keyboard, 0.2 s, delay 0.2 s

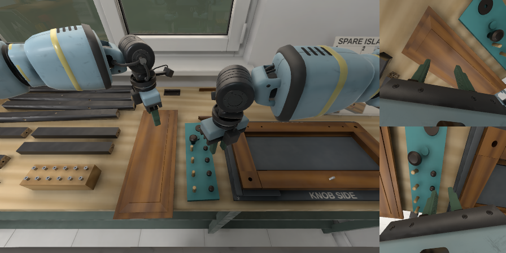R 86 370 240, 0 100 0, 92 0 40, 26. L -126 352 359, 1 100 0, 48 0 -88, 60. Base. Head 0 49. Camera 444, 0 75 66, 100 0 0

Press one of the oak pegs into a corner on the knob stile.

R> a22 f6 s5 q6
